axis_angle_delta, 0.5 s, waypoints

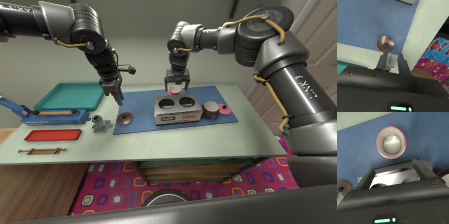R 663 -103 137, 20 0 -98, 1 -100 0, 103. L 534 178 185, 0 0 -100, -100 -3 0, 28. Camera 129 -8 540, 66 -6 -75, -9 -100 0

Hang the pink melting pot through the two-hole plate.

right position: 6.4 -0.4 -2.0; rotation: 0.25 -0.28 -0.93 0.8
left position: -0.1 0.0 0.0
